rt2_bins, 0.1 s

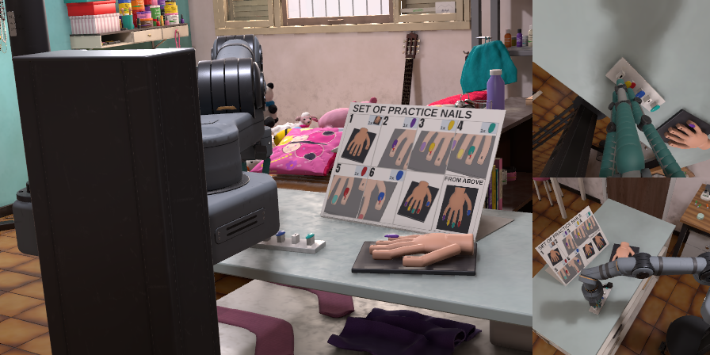R 631 326 68, -3 0 -100, 100 7 -3, 17. Base. Camera -831 -757 577, 79 56 -23, 57 -82 -7

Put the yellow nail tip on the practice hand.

0 131 112 133 128 128 109 229 128 128 128
